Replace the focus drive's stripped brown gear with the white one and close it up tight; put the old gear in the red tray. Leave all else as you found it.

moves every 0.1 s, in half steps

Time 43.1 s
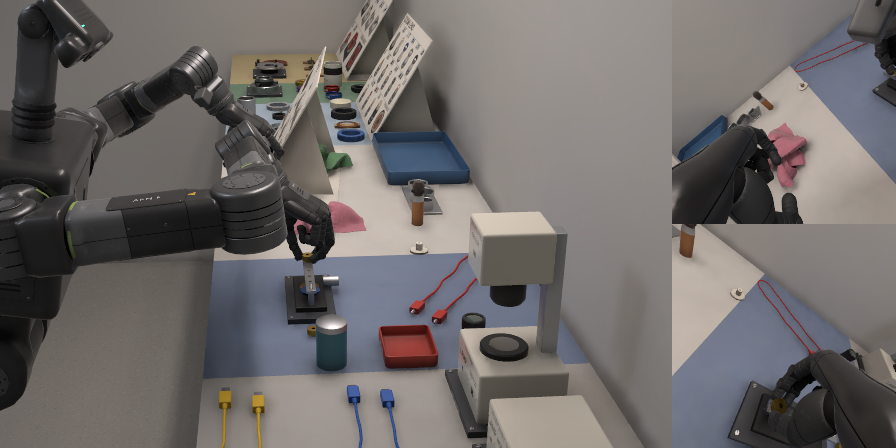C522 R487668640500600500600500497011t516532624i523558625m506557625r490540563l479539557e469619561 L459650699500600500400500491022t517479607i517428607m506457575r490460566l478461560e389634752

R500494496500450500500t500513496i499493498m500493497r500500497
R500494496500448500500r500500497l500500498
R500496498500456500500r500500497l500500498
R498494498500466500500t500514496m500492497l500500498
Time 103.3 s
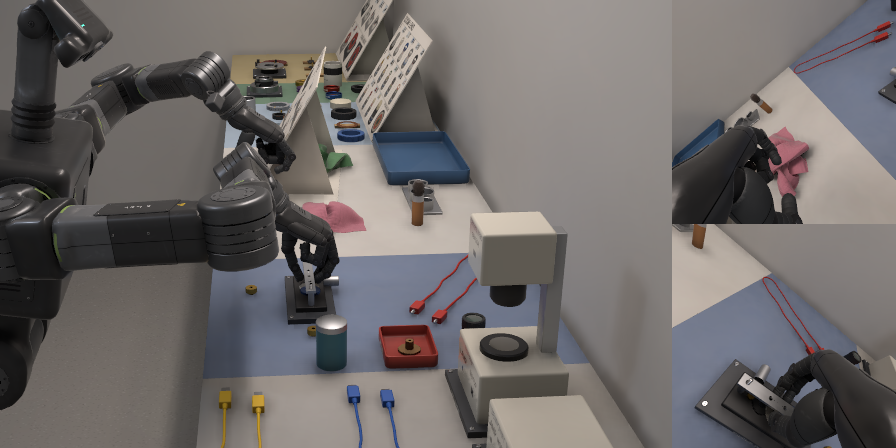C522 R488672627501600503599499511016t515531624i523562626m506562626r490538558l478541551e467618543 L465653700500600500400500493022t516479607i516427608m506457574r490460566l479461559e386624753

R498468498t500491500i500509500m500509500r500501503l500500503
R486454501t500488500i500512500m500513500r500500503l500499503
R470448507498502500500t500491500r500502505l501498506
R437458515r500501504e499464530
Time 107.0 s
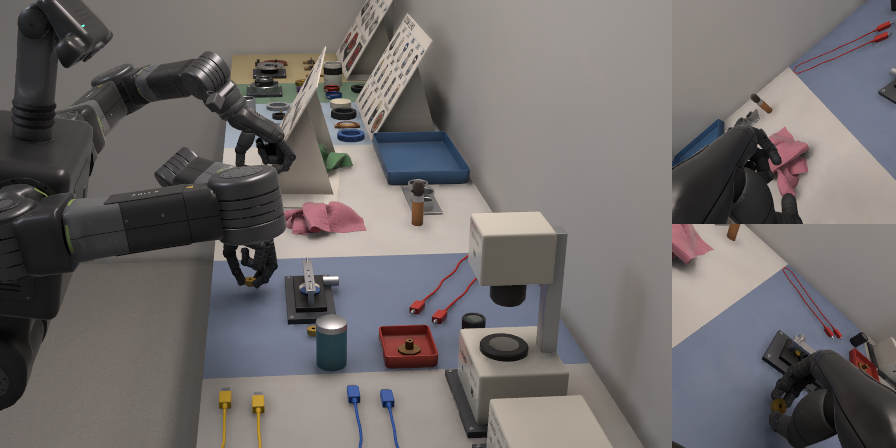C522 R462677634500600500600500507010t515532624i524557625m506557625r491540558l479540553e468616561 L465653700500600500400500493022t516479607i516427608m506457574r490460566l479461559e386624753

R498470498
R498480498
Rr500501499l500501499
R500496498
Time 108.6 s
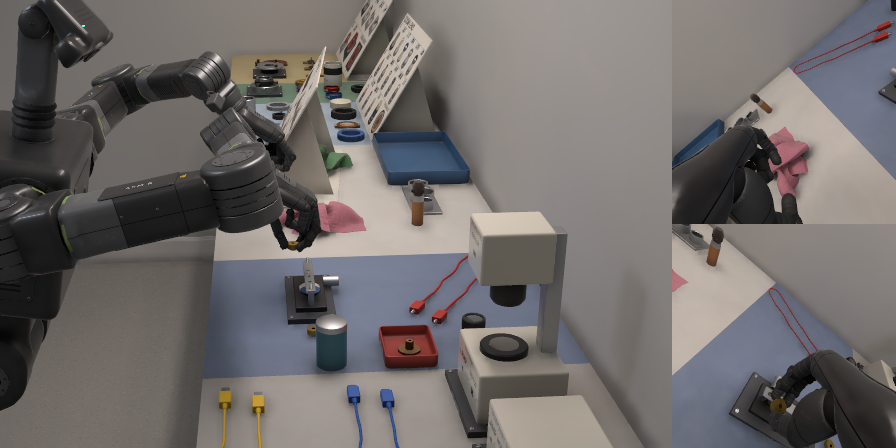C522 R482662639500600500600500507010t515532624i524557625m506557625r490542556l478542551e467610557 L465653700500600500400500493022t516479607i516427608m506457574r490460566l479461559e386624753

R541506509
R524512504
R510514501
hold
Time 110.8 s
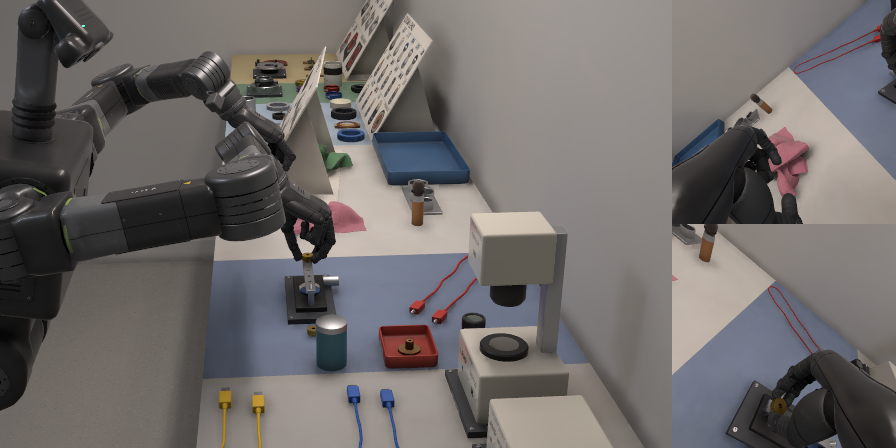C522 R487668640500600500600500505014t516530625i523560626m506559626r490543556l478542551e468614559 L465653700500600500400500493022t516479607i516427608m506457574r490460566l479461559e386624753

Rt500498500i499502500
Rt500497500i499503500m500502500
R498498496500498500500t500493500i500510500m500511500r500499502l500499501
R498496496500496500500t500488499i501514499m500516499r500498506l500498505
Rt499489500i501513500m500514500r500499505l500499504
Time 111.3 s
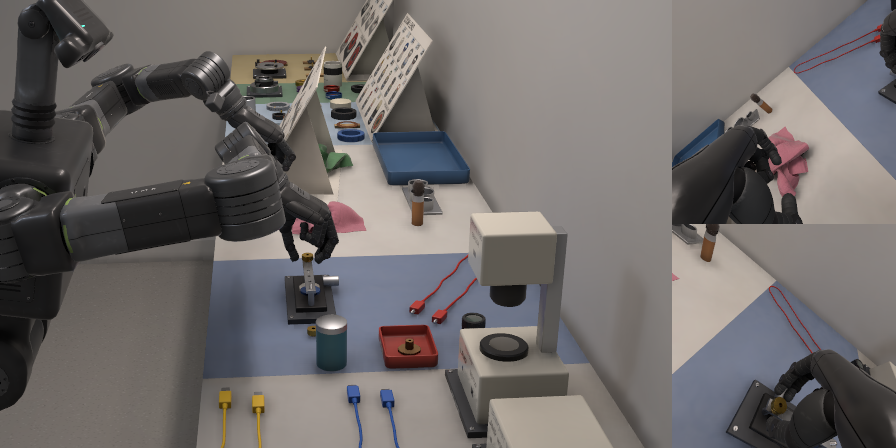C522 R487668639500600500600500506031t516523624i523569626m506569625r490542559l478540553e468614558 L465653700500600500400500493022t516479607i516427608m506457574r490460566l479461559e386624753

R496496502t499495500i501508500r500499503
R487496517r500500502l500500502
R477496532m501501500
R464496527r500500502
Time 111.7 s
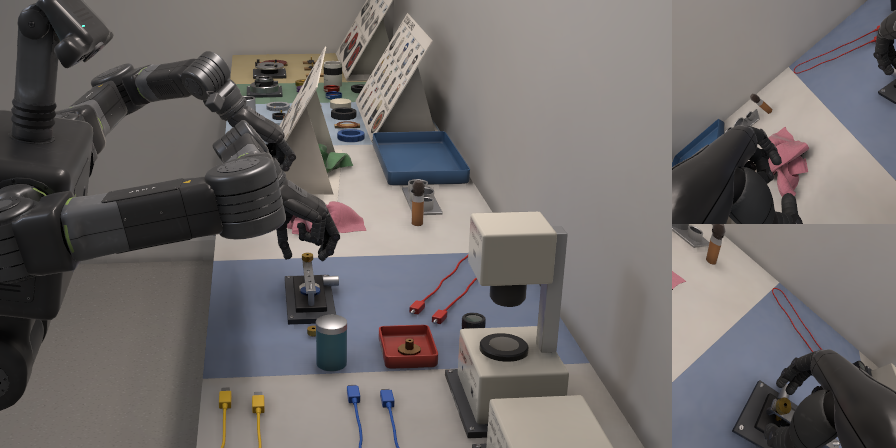C522 R485668642500600500600500507044t515517624i524577626m506576626r490541563l478540557e468613561 L465653700500600500400500493022t516479607i516427608m506457574r490460566l479461559e386624753

R461496509r500500502l501500502
R471498484
R485498467r500500502
R496500456m499495499l500499501
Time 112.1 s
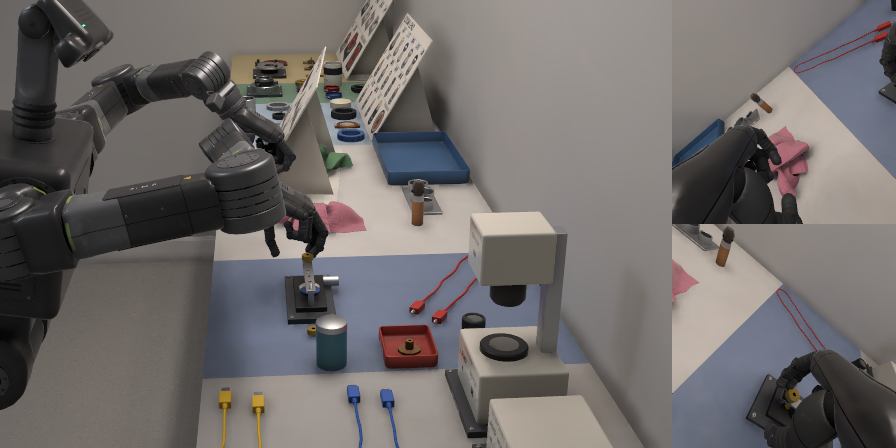C522 R480668643500600501600499508048t515518624i524577626m509584626r490541565l479540558e468613562 L465653700500600500400500493022t516479607i516427608m506457574r490460566l479461559e386624753

R500500450m497491498r500499501
R498500452m497487498
R500500454i498494499m498487498
R516498471i497488499m500497500
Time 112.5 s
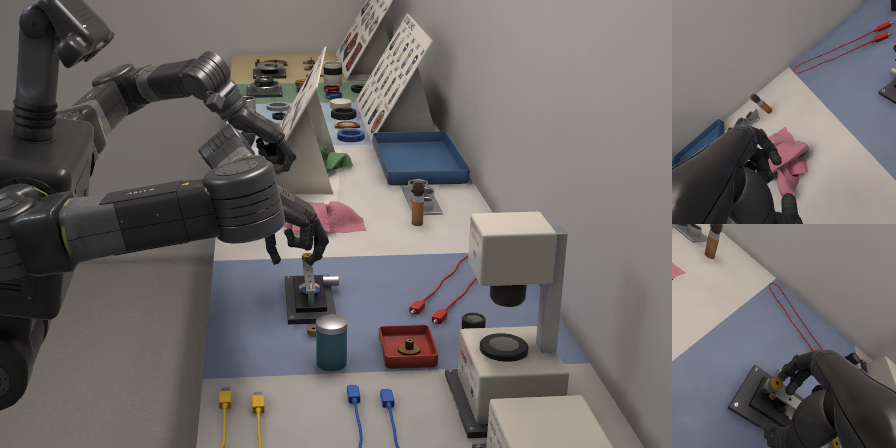C522 R481668635500600500600500507046t515518624i525584626m506574625r490540566l478539559e467613554 L465653700500600500400500493022t516479607i516427608m506457574r490460566l479461559e386624753

R528498496i498488499m500502501
R524498542i499496500m501504501
R503500578i500501500
R480500568i501503500
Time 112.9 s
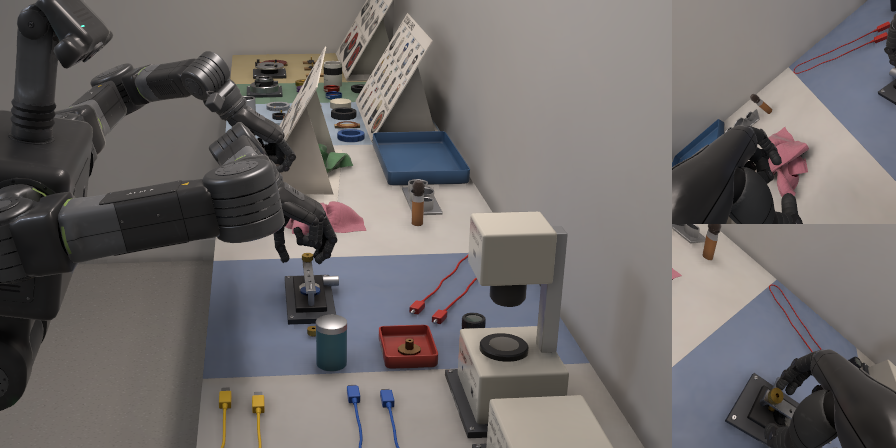C522 R484668640500600500600500507042t515518624i523574625m506576626r490540566l478539559e468613559 L465653700500600500400500493022t516479607i516427608m506457574r490460566l479461559e386624753

R466498529
R473496486
R485496465
R496498454500500500500
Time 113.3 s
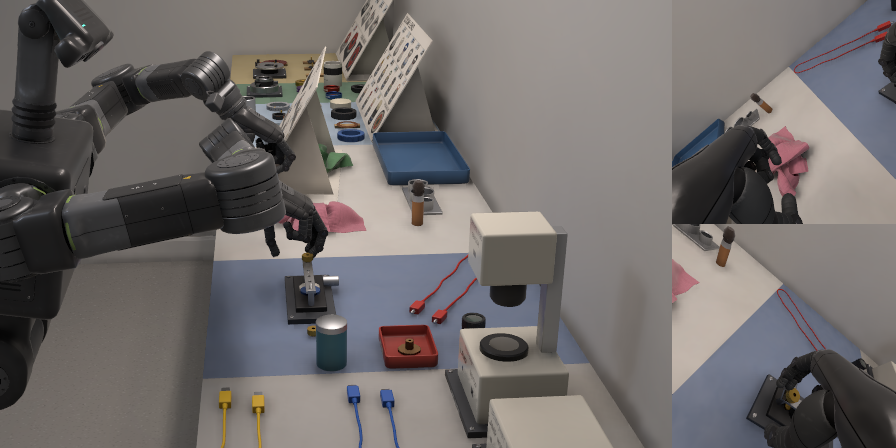C522 R480668643500600501600500508047t515518624i524576625m509584627r490540566l478539559e468613562 L465653700500600500400500493022t516479607i516427608m506457574r490460566l479461559e386624753

R500500450m497491498
R498500452m497487498
R500500454m498488497
R513500469i496489500m500497499
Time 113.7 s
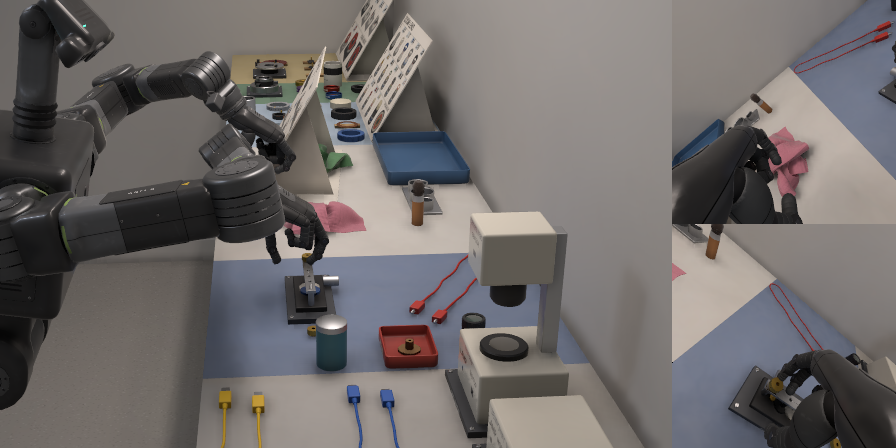C522 R481668635501600500600499507047t515518624i525585625m505574625r490540566l478539559e467613554 L465653700500600500400500493022t516479607i516427608m506457574r490460566l479461559e386624753

R526498494i497488500m501502501
R524498542i499495500
R504500576i500501500
R480500568i501503500m500501500
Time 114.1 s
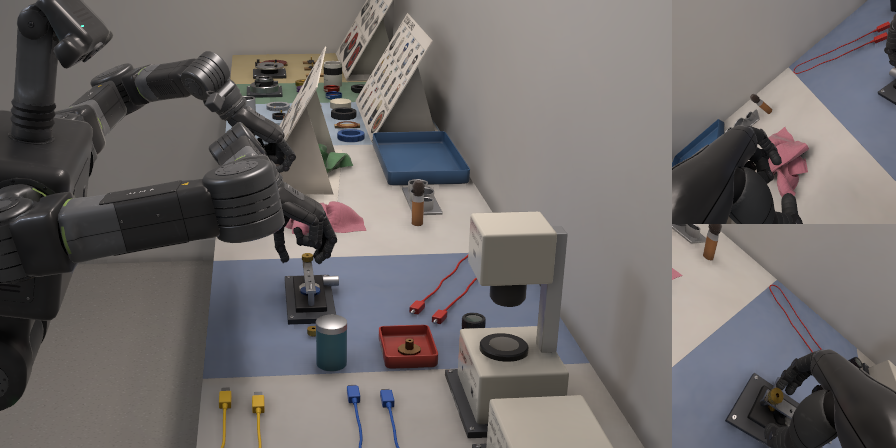C522 R484668640500600500600500507042t515518624i523574625m506575625r490540566l478539559e468613559 L465653700500600500400500493022t516479607i516427608m506457574r490460566l479461559e386624753

R466498529
R473496486
R485496465
R496498454
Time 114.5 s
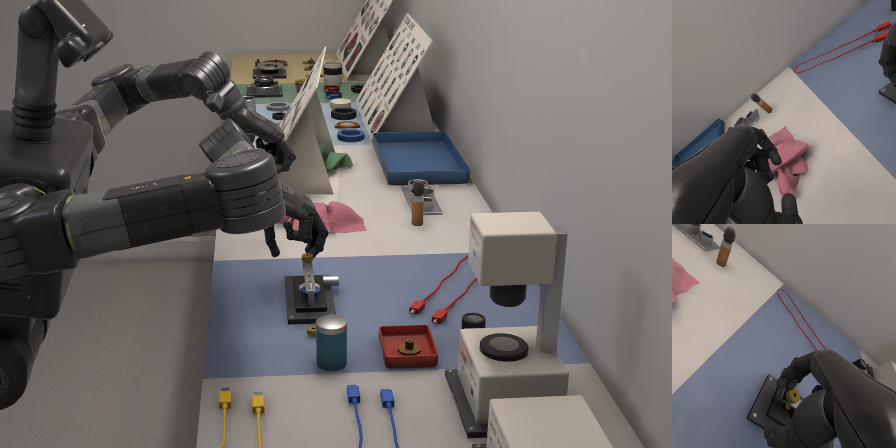C522 R480668643500600501600500508047t515518624i524576625m508584626r490540566l478539559e468613562 L465653700500600500400500493022t516479607i516427608m506457574r490460566l479461559e386624753

R498500450m497491499
R498500452m497487498
R500500454i498494500m499488498
R515498469i497489499m500497499
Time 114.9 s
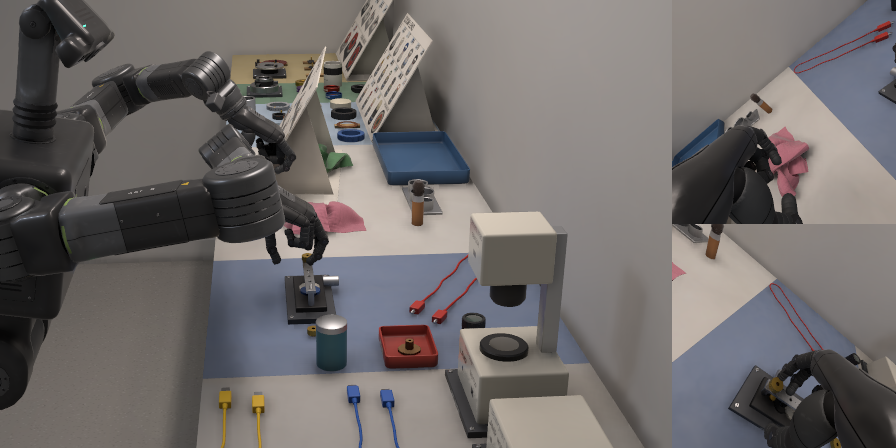C522 R481668635501600500600499507046t515518624i525584626m505574625r490540566l478539559e467613554 L465653700500600500400500493022t516479607i516427608m506457574r490460566l479461559e386624753

R526498494i498488499m501502500
R524498542
R504500576i500501500m501503501
R480498568
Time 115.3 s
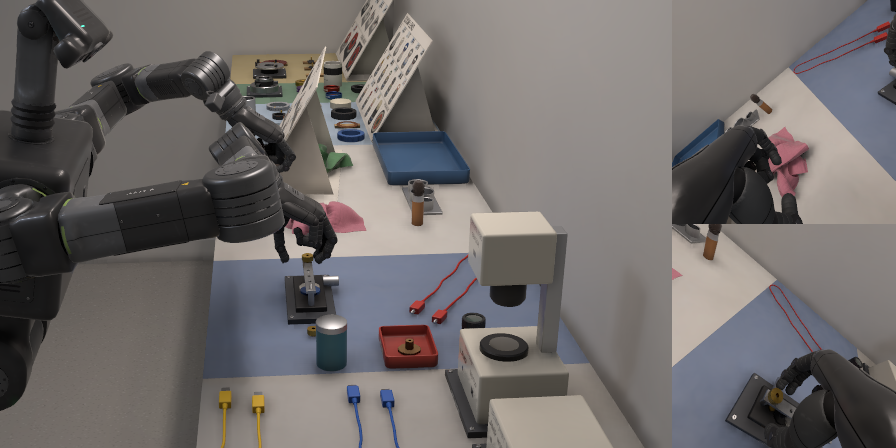C522 R484668640500600500600500507042t515518624i523573625m506576625r490540566l478539559e468613559 L465653700500600500400500493022t516479607i516427608m506457574r490460566l479461559e386624753

R466498529m500501500
R471496486
R485498465
R496498454
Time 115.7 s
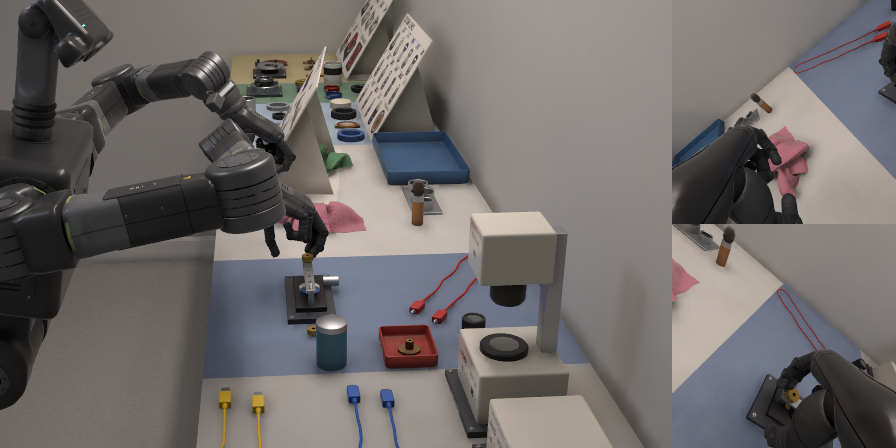C522 R480668643500600501600500508047t515518624i523576625m509584626r490540566l478539559e468613561 L465653700500600500400500493022t516479607i516427608m506457574r490460566l479461559e386624753

R500500450m497491499
R498500452m497487498
R500500454m499488498
R513500469i497489500m500497500
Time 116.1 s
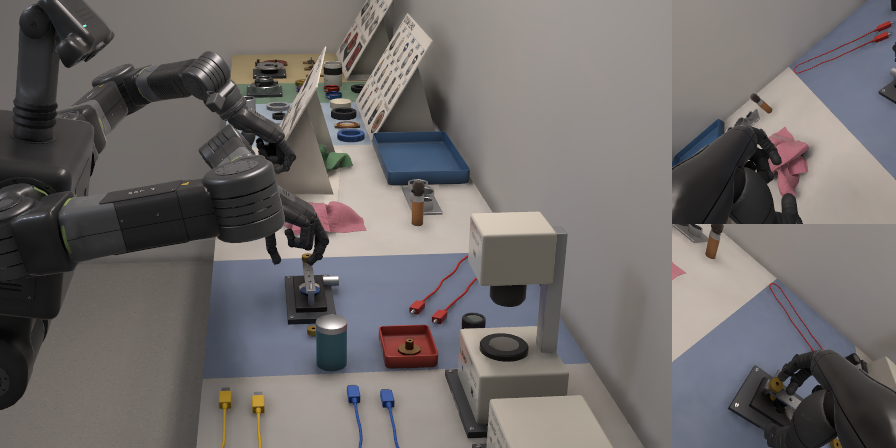C522 R481668635500600500600499507046t515518624i525584625m506574624r490540566l478539559e467613554 L465653700500600500400500493022t516479607i516427608m506457574r490460566l479461559e386624753

R526498494i498489500m501502501
R524498542i499496500
R507498578i500501500
R496498569m500501500
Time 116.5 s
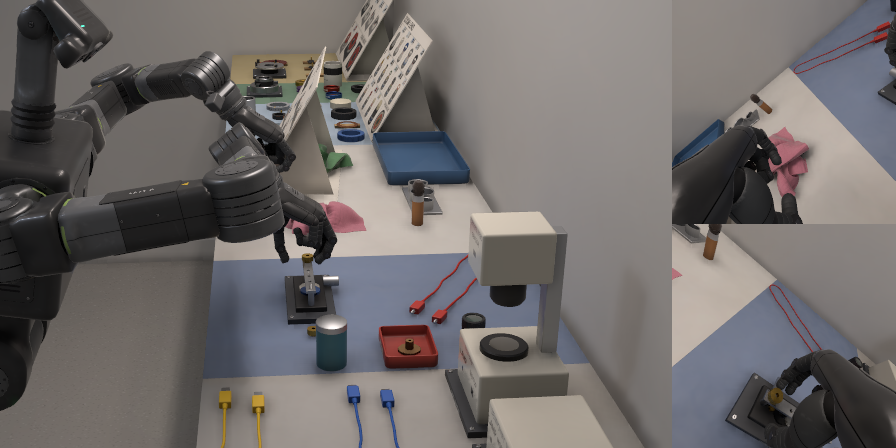C522 R484668640500600500600500507042t515518624i523574625m506576625r490540566l478539559e468613559 L465653700500600500400500493022t516479607i516427608m506457574r490460566l479461559e386624753

R495498535i501502500
hold
hold
hold
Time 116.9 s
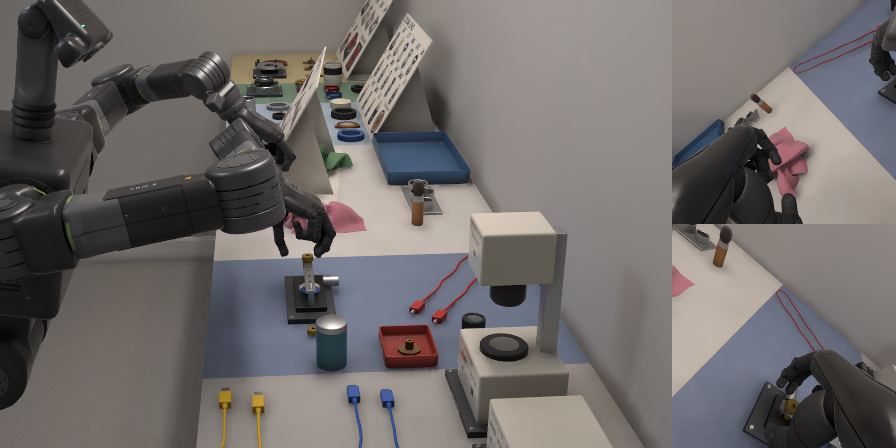C522 R484668644500600500600500507043t515518624i524576625m506576625r490540566l478539559e468613563 L465653700500600500400500493022t516479607i516427608m506457574r490460566l479461559e386624753

hold
hold
hold
hold
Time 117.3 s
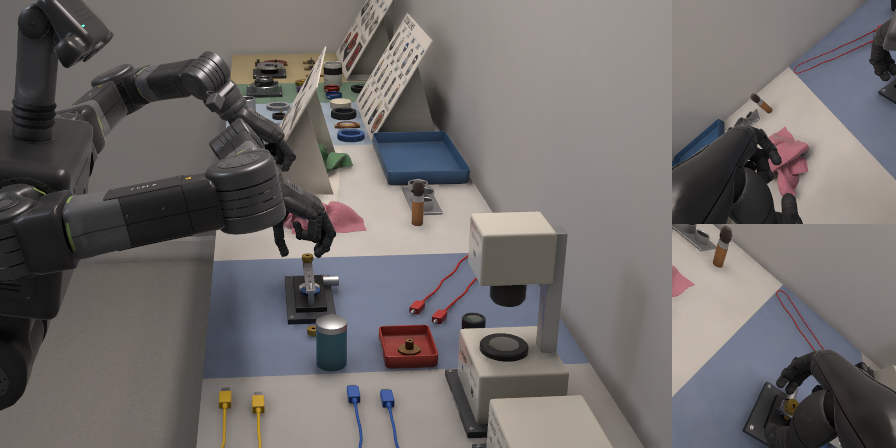C522 R484668645500600500600500507043t515518624i524576625m506576625r490540566l478539559e468613563 L465653700500600500400500493022t516479607i516427608m506457574r490460566l479461559e386624753

R484498497
R469498495
R470498482
R483496469
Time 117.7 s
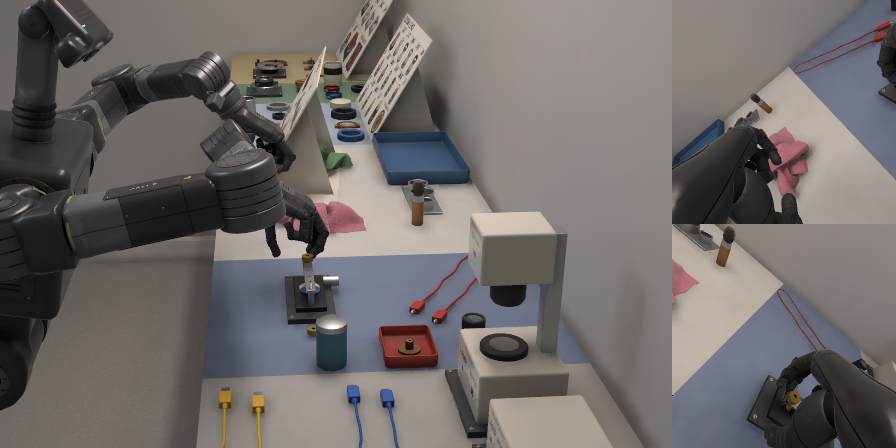C522 R480668643500600500600499508046t515518624i524576625m508582626r490540566l478539559e468613563 L465653700500600500400500493022t516479607i516427608m506457574r490460566l479461559e386624753

R494498456
R498500450m498491499
R498500450m497487498
R500500454m499487498
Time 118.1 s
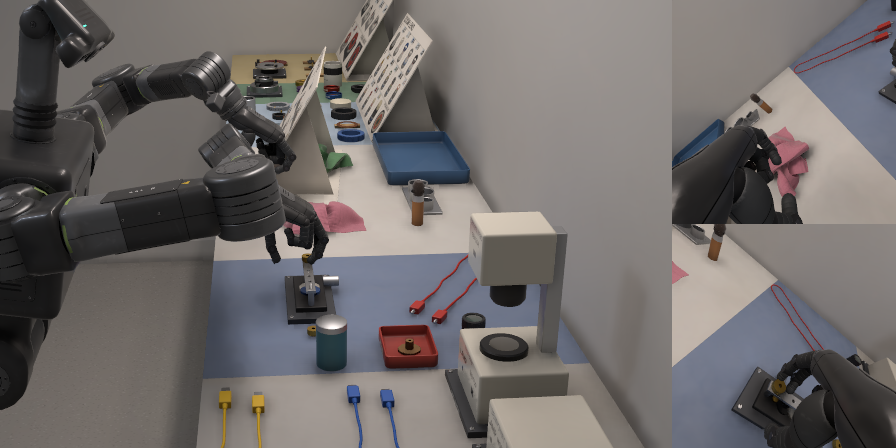C522 R481668636501600501600499508048t515518624i526586626m506575625r490540566l478539559e467613556 L465653700500600500400500493022t516479607i516427608m506457574r490460566l479461559e386624753

R515500469i496489500m500496499
R528498496i497488499m500502500
R524498544i499495500
R505500578i501500500m500503501
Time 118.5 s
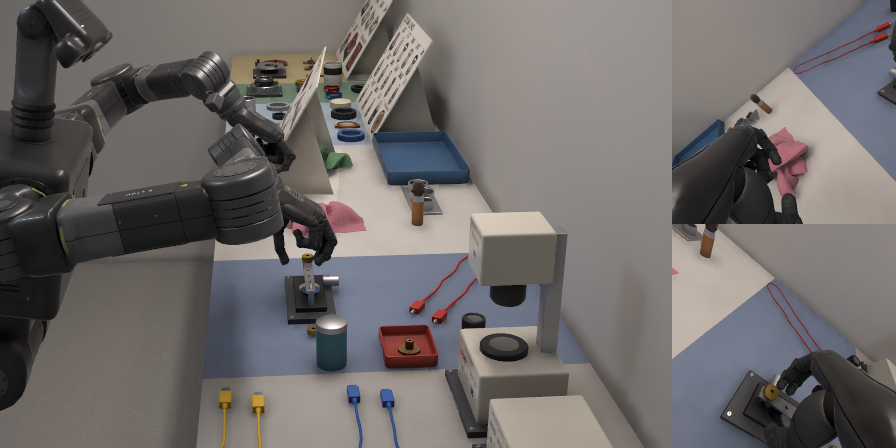C522 R484668635500600500600500507042t515518624i523574625m506575625r490540566l478539559e467613554 L465653700500600500400500493022t516479607i516427608m506457574r490460566l479461559e386624753

R478500568i501502500
R466498529i501502500
R471496486
R485496465i500501500
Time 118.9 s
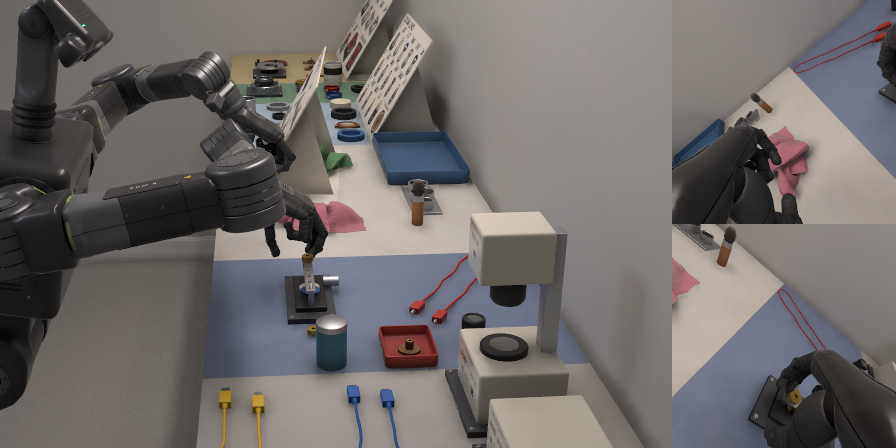C522 R480668644500600500600500508046t515518624i524576625m508581627r490540566l478539559e467613563 L465653700500600500400500493022t516479607i516427608m506457574r490460566l479461559e386624753

R496498454
R500500450m498491498
R498500452m498487497
R500500454i498495500m499488497
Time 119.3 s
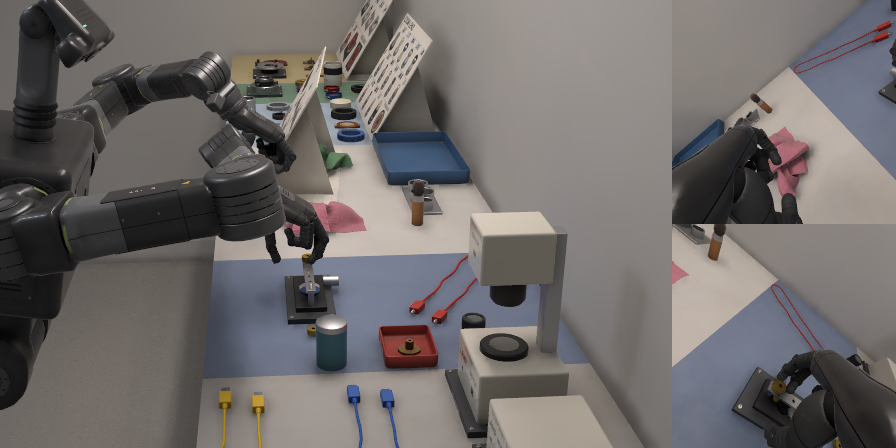C522 R481668636501600501600499508048t515518624i526586626m506575625r490540566l478539559e467613556 L465653700500600500400500493022t516479607i516427608m506457574r490460566l479461559e386624753

R515500469i497489500m500496499
R526498494i498488499m500502501
R524498542
R505498578i500501500m500503501
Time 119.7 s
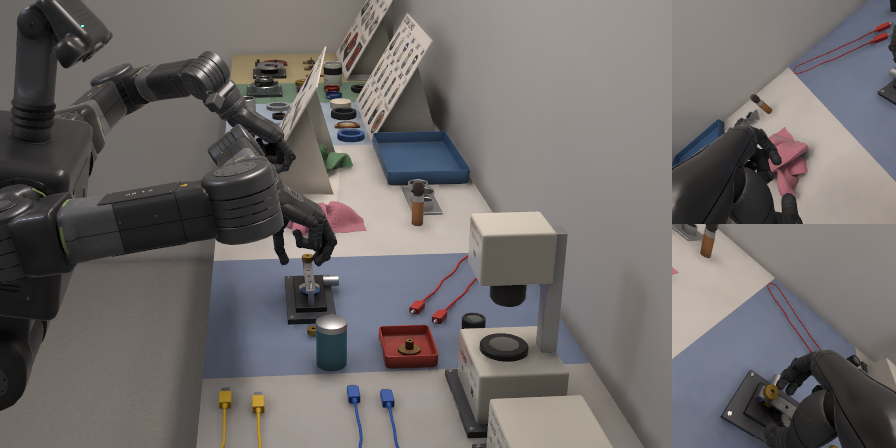C522 R484668638500600500600500507042t515518624i523573625m506575625r490540566l478539559e467613554 L465653700500600500400500493022t516479607i516427608m506457574r490460566l479461559e386624753

R480498568
R466498529
R471498486
R485498465
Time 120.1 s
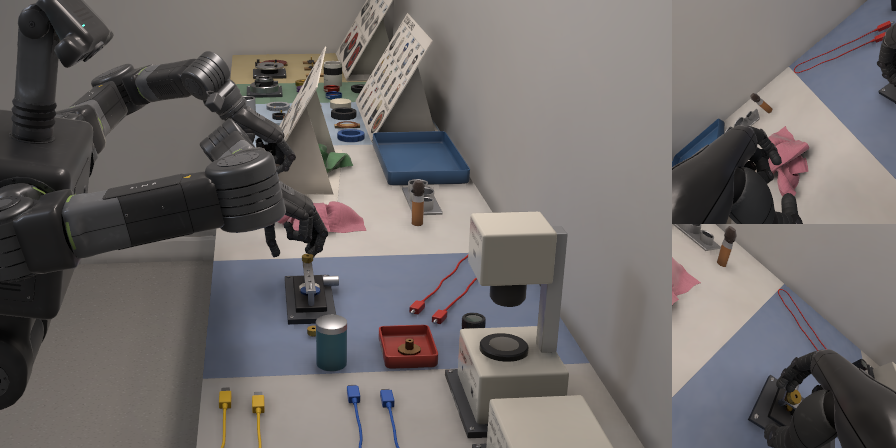C522 R480668644500600500600500508046t515518624i524576625m508581626r490540566l478539559e467613563 L465653700500600500400500493022t516479607i516427608m506457574r490460566l479461559e386624753

R496498454
R500500450m498492499
R498498452m498487498
R500500454m499488498
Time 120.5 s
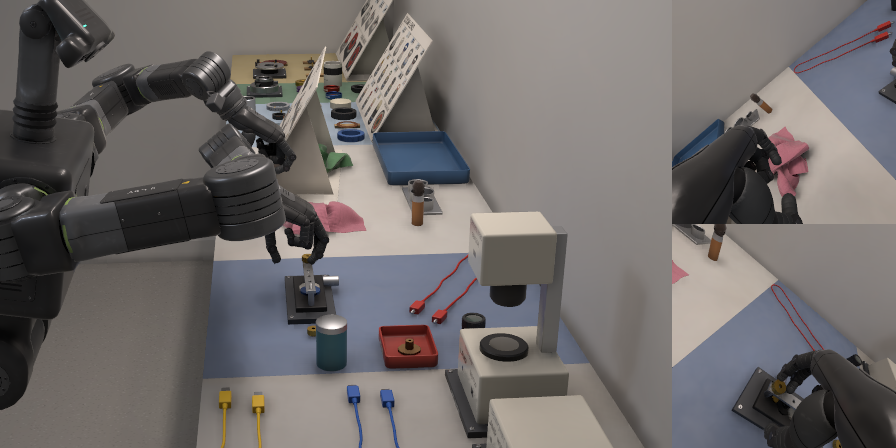C522 R481668636501600501600499508048t515518624i526585626m506575625r490540566l478539559e467613556 L465653700500600500400500493022t516479607i516427608m506457574r490460566l479461559e386624753

R513500469i497490499m500496499
R526500494i498488499m500501500
R524498542m500503501
R505498578i500500501
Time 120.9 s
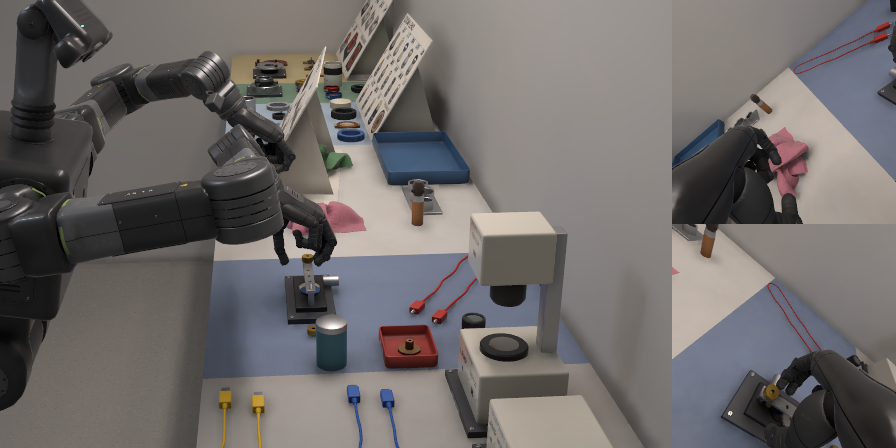C522 R484668638500600500600500507042t515518624i523573625m506575625r490540566l478539559e467613555 L465653700500600500400500493022t516479607i516427608m506457574r490460566l479461559e386624753

R480498568
R466498529i501503500
R473496484
R485496465i500501500
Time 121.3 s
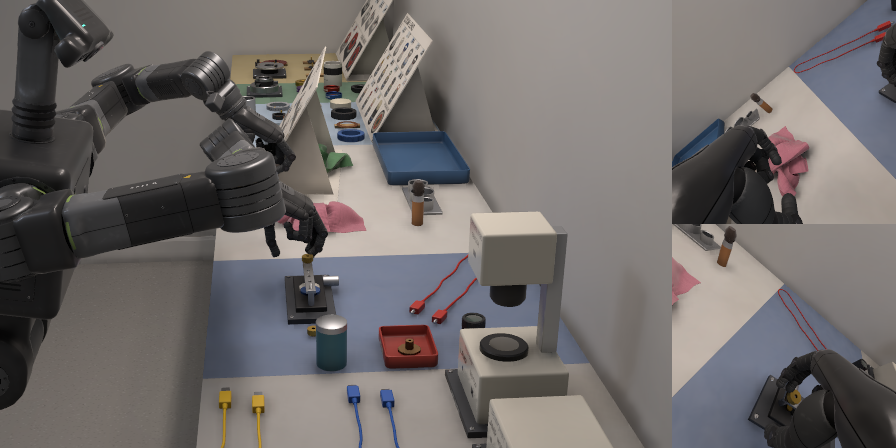C522 R480668644500600501600500508046t515518624i524576625m508581626r490540566l478539559e467613563 L465653700500600500400500493022t516479607i516427608m506457574r490460566l479461559e386624753

R496498454
R500500450m498492498
R500500450m497487498
R502500454m499487497
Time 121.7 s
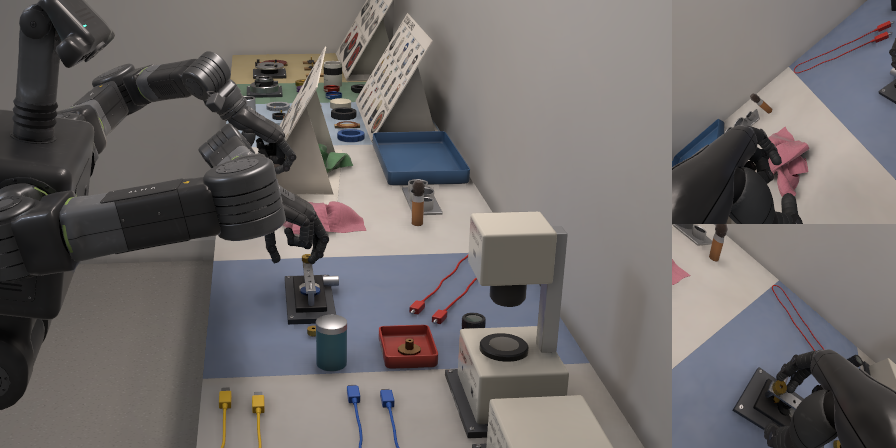C522 R481668636501600501600499508048t515518624i526586626m506576625r490540566l478539559e467612556 L465653700500600500400500493022t516479607i516427608m506457574r490460566l479461559e386624753

R515500467i496490499
R526498494i498489499m500501500
R522498542i499495499m501504501
R505500578i501500500
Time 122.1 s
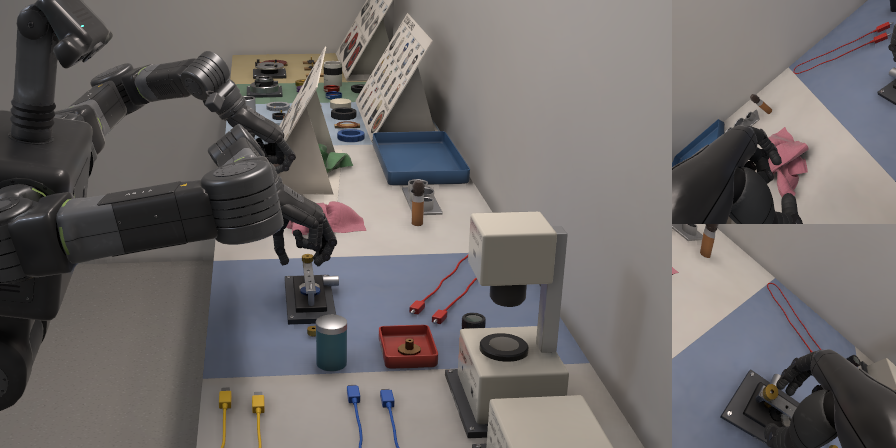C522 R484668638500600500600500507042t515518624i523574625m506575625r490540566l478539559e467613554 L465653700500600500400500493022t516479607i516427608m506457574r490460566l479461559e386624753

R480500568
R468498529i501502501
R473496484
R485496465
